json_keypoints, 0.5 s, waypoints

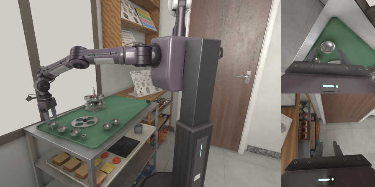R 496 -517 171, 28 -41 -87, -82 -57 0, 34. L 412 657 70, -4 -10 -99, 91 -42 1, 68. Base. Camera -561 601 464, 83 -49 -27, -51 -86 1
{"right": {"points": [461.9, -467.2, 275.1, 517.7, -501.6, 171.1, 473.6, -532.0, 171.2]}, "left": {"points": [417.2, 669.1, 189.3, 452.3, 638.6, 70.3, 372.6, 675.6, 69.7]}, "base": [0.0, 0.0, 0.000]}

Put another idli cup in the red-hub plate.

{"right": {"points": [461.9, -467.5, 274.8, 517.7, -502.0, 170.8, 473.6, -532.3, 171.0]}, "left": {"points": [415.4, 670.4, 183.9, 450.7, 640.4, 64.8, 370.9, 677.2, 64.3]}, "base": [0.0, 0.1, 0.000]}
